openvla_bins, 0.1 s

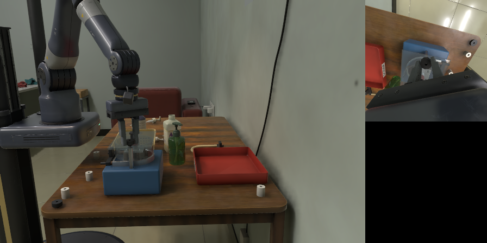R -155 55 846, 2 97 23, -86 14 -49, 26. Base. Camera 414, -2 -97 -23

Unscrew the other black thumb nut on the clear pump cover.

128 128 128 128 85 118 0 128 128 128
